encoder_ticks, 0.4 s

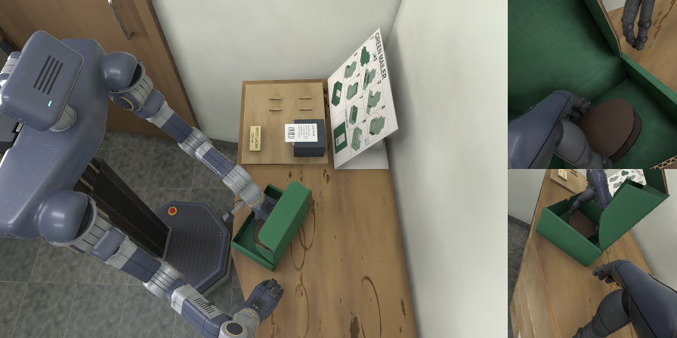R joints 26 35 3 76 40 -108 -79, 501 -293 908, 3 5 -100, 43 90 5, 96, tips 15 -13 123, 21 106 124, 4 107 125, -13 107 121, -28 103 103. L joints -10 30 -30 86 5 -77 17, 508 -56 897, -1 0 -100, -91 42 1, 85, tips 15 2 125, 21 -98 126, 4 -98 126, -12 -97 122, -28 -96 107. Torso joints 624. Base. Camera 584 -415 2022, -12 44 -89, 99 12 -8
2342,2441,2087,2915,2509,822,1148,96,15,-13,123,21,106,124,4,107,125,-13,107,121,-28,103,103,1930,2392,1707,3026,2107,1174,2243,85,15,2,125,21,-98,126,4,-98,126,-12,-97,122,-28,-96,107,624,0,0,2048

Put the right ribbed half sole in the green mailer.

2342,2441,2087,2915,2509,823,1148,96,15,-13,123,21,106,124,4,107,125,-13,107,122,-28,105,103,1932,2378,1706,3012,2100,1202,2242,70,14,-17,126,20,-86,128,5,-92,126,-12,-93,123,-28,-96,107,624,0,0,2048
